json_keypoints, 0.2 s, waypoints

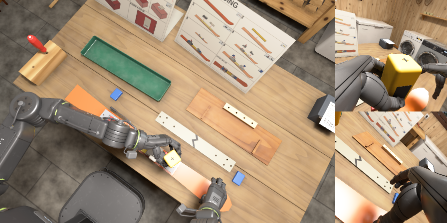R 493 -321 151, 0 0 -100, 100 0 0, 74, tips 13 -4 105, 18 83 105, 3 83 106, -11 83 102, -23 81 89. L 505 -156 225, -27 -79 -55, -94 33 0, 36, tips 13 -13 105, 17 -62 105, 3 -62 106, -11 -62 102, -24 -57 92. Base. Camera 474 -145 972, 20 12 -97, 58 -81 2
{"right": {"points": [493.3, -321.4, 271.5, 446.0, -320.9, 151.5, 540.3, -320.7, 151.4], "thumb": [12.6, -4.3, 104.6], "index": [17.9, 82.5, 105.3], "middle": [3.3, 82.9, 105.5], "ring": [-10.9, 83.1, 102.0], "little": [-22.7, 80.9, 89.3]}, "left": {"points": [538.2, -61.9, 290.7, 478.9, -147.2, 224.5, 532.1, -165.8, 224.7], "thumb": [12.9, -13.2, 104.6], "index": [17.3, -62.1, 105.4], "middle": [3.3, -62.2, 105.7], "ring": [-10.7, -62.4, 102.0], "little": [-23.8, -57.1, 91.9]}, "base": [0.0, 0.0, 0.000]}

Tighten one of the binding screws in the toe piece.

{"right": {"points": [493.4, -320.1, 271.4, 445.7, -321.0, 151.5, 540.6, -321.1, 151.3], "index": [17.9, 83.1, 105.4], "middle": [3.3, 83.3, 105.5], "ring": [-10.8, 82.3, 101.8], "little": [-23.5, 82.9, 88.3]}, "left": {"points": [538.1, -61.6, 291.5, 486.0, -149.5, 225.2, 524.8, -163.0, 225.4], "thumb": [14.3, -41.2, 97.5], "index": [17.6, -48.8, 102.2], "middle": [4.0, -52.4, 102.8], "ring": [-9.8, -58.2, 101.5], "little": [-23.3, -56.8, 92.1]}, "base": [-0.7, 0.5, 0.000]}
